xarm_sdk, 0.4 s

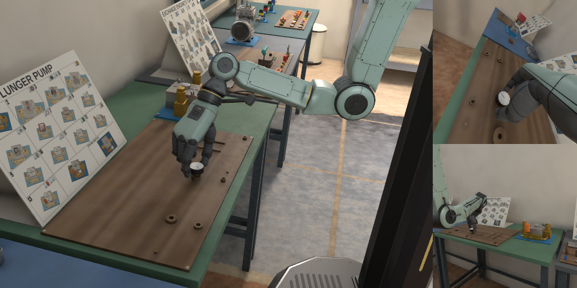R 528 98 847, 0 0 -100, 58 82 0, 31, tips 20 22 148, 20 90 150, 8 52 89, -13 48 80. Base. Camera 496 1088 1458, -2 -88 -48, -100 -1 6
arm.set_servo_cartesian([527.7, 98.1, 847.0, -179.9, 0.1, 144.6])
arm.set_gripper_position(227)
arm.move_thumb(19.7, 21.5, 148.3)
arm.move_index(19.5, 90.3, 150.0)
arm.move_middle(7.7, 52.5, 89.3)
arm.move_ring(-13.4, 48.5, 79.7)
base.move(0.0, 0.0, 0.0)

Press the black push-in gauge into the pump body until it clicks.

arm.set_servo_cartesian([527.7, 98.1, 847.2, -180.0, 0.1, 144.7])
arm.set_gripper_position(171)
arm.move_thumb(19.7, 26.5, 148.3)
arm.move_index(19.5, 85.3, 150.0)
arm.move_middle(7.7, 52.5, 89.4)
arm.move_ring(-13.4, 48.5, 79.1)
